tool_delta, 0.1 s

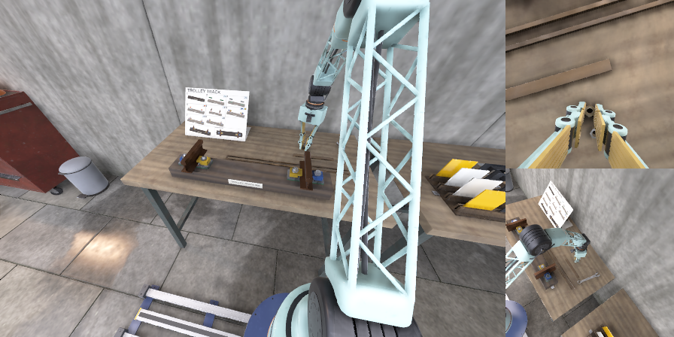R 310 571 847, 0 100 0, -81 0 58, 18. Base. Head -20 42. Camera 597, 0 66 75, 100 0 0

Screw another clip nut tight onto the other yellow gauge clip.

R502501493500500499482 B500500500
